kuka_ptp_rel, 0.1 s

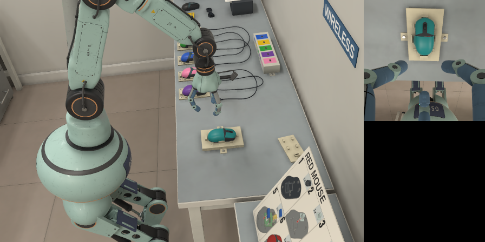R joints -2 5 122 0 43 124, 360 15 166, 0 0 -100, -52 -85 0, 59, tips 0 -37 147, 32 19 147, -33 19 147. Torso joints 228. Camera 288 -1112 1083, -2 76 -65, 99 -7 -11

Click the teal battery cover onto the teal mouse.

END
